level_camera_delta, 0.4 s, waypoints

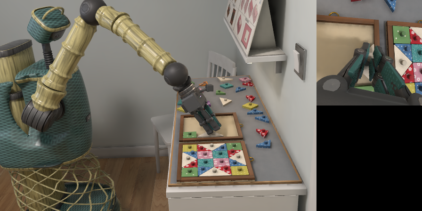R 146 574 1187, 51 84 -18, -34 0 -94, 11. Base. Camera 629, -3 37 93, 100 9 0

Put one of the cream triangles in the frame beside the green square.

R500504499499501500513 B500500500
